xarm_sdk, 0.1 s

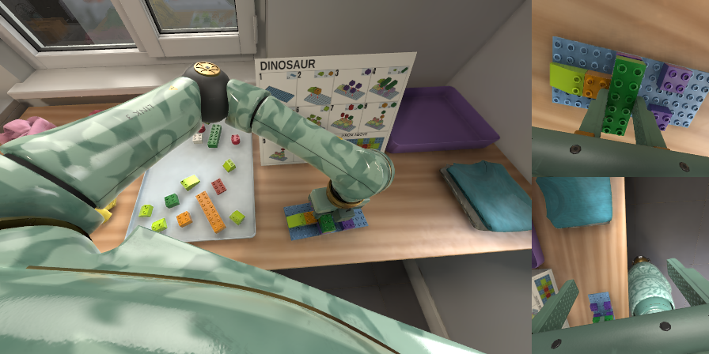R 417 -488 356, 0 0 -100, -85 -53 0, 110. L 361 -83 52, 0 0 -100, 47 -88 0, 31. Base. Camera 175 20 509, 46 15 -87, 31 -95 0
right.set_servo_cartesian([416.9, -488.2, 355.9, 180.0, -0.2, -57.8])
right.set_gripper_position(850)
left.set_servo_cartesian([360.6, -82.8, 52.2, 179.9, 0.0, 28.1])
left.set_gripper_position(236)
base.move(0.0, 0.0, 0.0)

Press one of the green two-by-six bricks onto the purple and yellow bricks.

right.set_servo_cartesian([416.9, -488.0, 355.9, 179.9, -0.2, -57.8])
left.set_servo_cartesian([361.0, -82.9, 47.7, 179.7, 0.1, 28.1])
left.set_gripper_position(1)
base.move(0.1, 0.2, 0.0)
